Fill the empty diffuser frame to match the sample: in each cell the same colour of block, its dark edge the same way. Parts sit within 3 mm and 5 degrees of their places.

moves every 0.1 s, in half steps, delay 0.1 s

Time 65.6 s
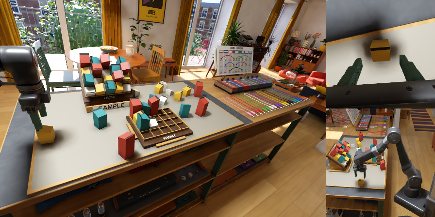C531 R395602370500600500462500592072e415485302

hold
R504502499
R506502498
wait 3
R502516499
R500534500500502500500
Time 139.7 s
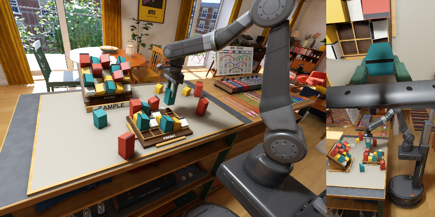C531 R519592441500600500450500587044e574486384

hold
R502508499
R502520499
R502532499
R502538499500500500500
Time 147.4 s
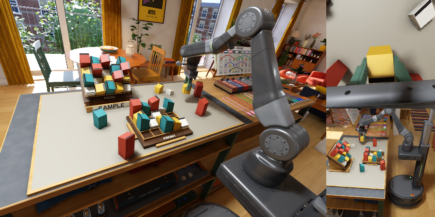C531 R548598484499600500488500599044e579496411

R475468405500550500500
R477468405500548500500
R477468405498548501500
R477468405498550501500
R477470405498550501500
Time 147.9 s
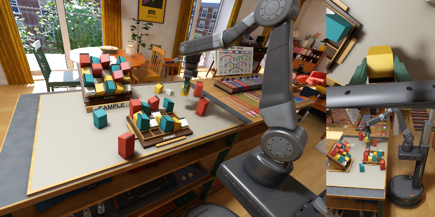C531 R541590459500600501533500594044e582485392

R477470405498550501500
R477474405498550501500
R478492407500548500500
R479512410500546500500
R482534422498542501500
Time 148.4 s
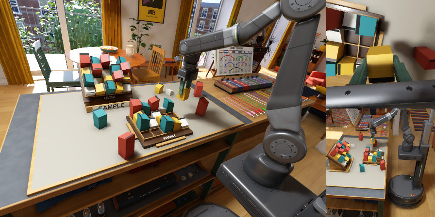C531 R534585434500600501572499569044e588479376

R485548436498534501500
R488548455498524501500
R492538471500516500500
R498522486
R501506496501502502500
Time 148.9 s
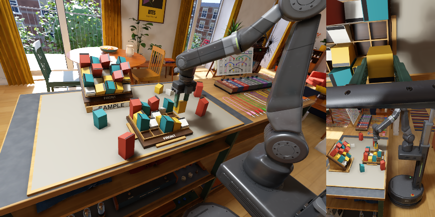C531 R531597420501600500587499550044e584479372

hold
hold
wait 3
R504498501
hold
hold
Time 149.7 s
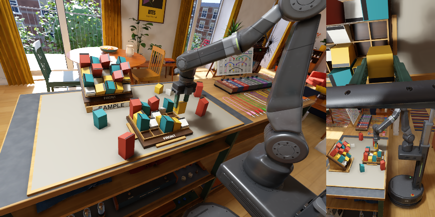C531 R531597420500600501587500549044e584479372

hold
R501510498
R501524496498500501500
R499538498
R500546500
R502540499
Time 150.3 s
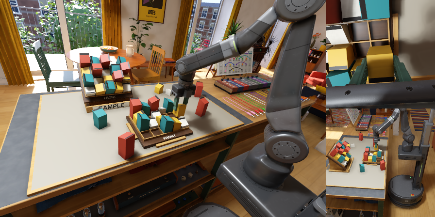C531 R531602420500600500587500549044e581481374

R502528499
R502520499
R502518499
R502520499
R502520499
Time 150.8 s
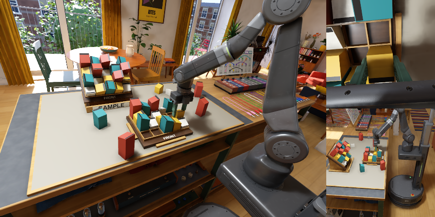C531 R531610420500600500587500549044e576483377

R502512499
hold
hold
R501502498500500500510
hold
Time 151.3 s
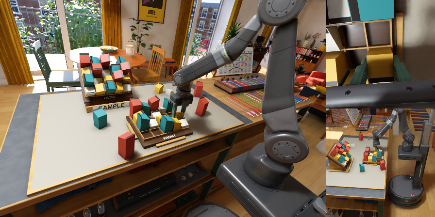C531 R531613420500600500587500549044e574484378

hold
hold
hold
R502500499
R502490499
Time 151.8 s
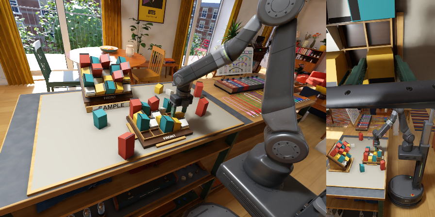C531 R530613420500600500587500550054e574484378

R502474499
R502458499500500500518
R502444499
R512438507
R528438522500496500500
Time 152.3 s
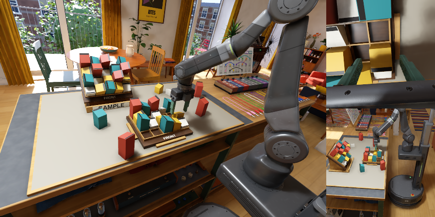C531 R531603420500600500587500550072e579482375

R549446537500492500500
R565458551500488500500
R575466559499488498500
R578470562499488498500
R581478564500486500500
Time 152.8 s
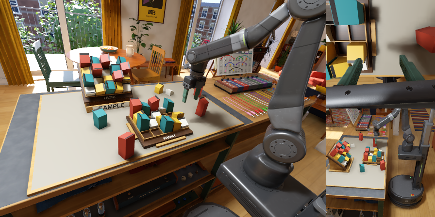C531 R546591433500600499582500557072e591478374

R581486564502486499500
R578494562501486498500
R573500559501486498500
R562510548499490498500
R544518534500494500500
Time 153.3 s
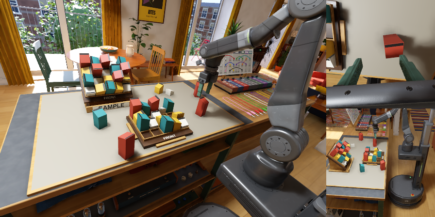C531 R567589449500600500574500567072e597477379

R526518520502496499500
hold
hold
hold
hold
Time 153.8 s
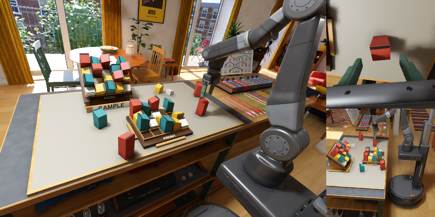C531 R571592453500600500573500569072e598478383

R500514500500498500500
R500534500
R500552500
R500558500
R500548500
